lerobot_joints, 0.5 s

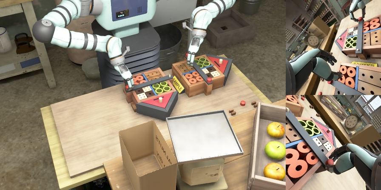R joints 93 65 -100 134 59 -77 120, 425 -144 114, 0 0 -100, 99 15 0, 19, tips 14 23 105, 20 55 105, 6 55 106. L joints 65 73 -55 125 88 -67 49, 457 161 179, 0 0 -100, -76 65 0, 32, tips 13 -17 104, 20 -62 106, 6 -61 105. Torso joints 246. Base. Camera 1480 -457 1107, -68 25 -69, 38 93 -4
{"right_j1.pos": 92.6, "right_j2.pos": 65.4, "right_j3.pos": -100.3, "right_j4.pos": 134.5, "right_j5.pos": 59.3, "right_j6.pos": -76.6, "right_j7.pos": 120.2, "right_grip.pos": 24, "right_thumb_x.pos": 13.9, "right_thumb_y.pos": 22.9, "right_thumb_z.pos": 104.7, "right_index_x.pos": 20.2, "right_index_y.pos": 54.5, "right_index_z.pos": 105.4, "right_middle_x.pos": 5.9, "right_middle_y.pos": 54.8, "right_middle_z.pos": 105.5, "left_j1.pos": 64.5, "left_j2.pos": 73.0, "left_j3.pos": -54.8, "left_j4.pos": 125.1, "left_j5.pos": 87.5, "left_j6.pos": -67.4, "left_j7.pos": 48.8, "left_grip.pos": 40, "left_thumb_x.pos": 13.0, "left_thumb_y.pos": -16.8, "left_thumb_z.pos": 104.5, "left_index_x.pos": 19.7, "left_index_y.pos": -61.6, "left_index_z.pos": 105.6, "left_middle_x.pos": 5.7, "left_middle_y.pos": -61.2, "left_middle_z.pos": 105.2, "t1.pos": 246.2, "forward.pos": 0.0, "left.pos": 0.0, "turn_left.pos": 0.0}

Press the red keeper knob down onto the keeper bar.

{"right_j1.pos": 93.9, "right_j2.pos": 66.3, "right_j3.pos": -99.8, "right_j4.pos": 134.9, "right_j5.pos": 61.2, "right_j6.pos": -76.4, "right_j7.pos": 119.2, "right_grip.pos": 37, "right_thumb_x.pos": 13.4, "right_thumb_y.pos": 18.0, "right_thumb_z.pos": 104.7, "right_index_x.pos": 20.2, "right_index_y.pos": 61.0, "right_index_z.pos": 105.4, "right_middle_x.pos": 5.9, "right_middle_y.pos": 61.3, "right_middle_z.pos": 105.5, "left_j1.pos": 64.5, "left_j2.pos": 73.0, "left_j3.pos": -54.8, "left_j4.pos": 125.1, "left_j5.pos": 87.5, "left_j6.pos": -67.4, "left_j7.pos": 48.8, "left_grip.pos": 40, "left_thumb_x.pos": 12.9, "left_thumb_y.pos": -16.2, "left_thumb_z.pos": 104.5, "left_index_x.pos": 19.6, "left_index_y.pos": -61.6, "left_index_z.pos": 105.6, "left_middle_x.pos": 5.7, "left_middle_y.pos": -61.1, "left_middle_z.pos": 105.2, "t1.pos": 246.2, "forward.pos": 0.0, "left.pos": -0.1, "turn_left.pos": 0.0}
